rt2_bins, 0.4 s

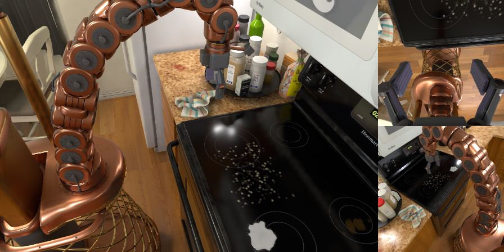R 520 -44 1215, 0 0 -100, -5 -100 0, 90. Camera 259 -674 1692, 20 70 -69, 96 -27 0

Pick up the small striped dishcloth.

0 122 184 101 127 128 75 55
